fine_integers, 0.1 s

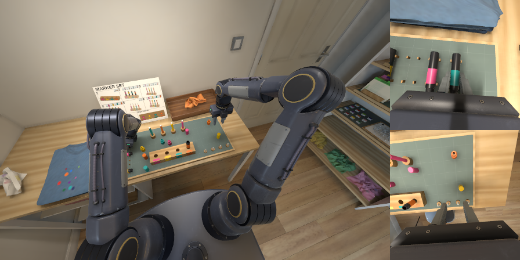R 476 -285 201, 0 0 -100, 1 -100 0, 40. L 571 284 35, -1 50 -87, 100 1 0, 21. Base. Camera 46 -21 757, 59 -17 -79, -28 -96 0
47635,-28456,20070,31408,119,35,3954,57093,28416,3547,-19209,-19330,-5097,2074,0,0,0

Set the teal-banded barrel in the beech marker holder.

47636,-28443,20073,31405,119,35,3954,56966,28140,6018,-19268,-19393,-5032,1673,-9,5,-2
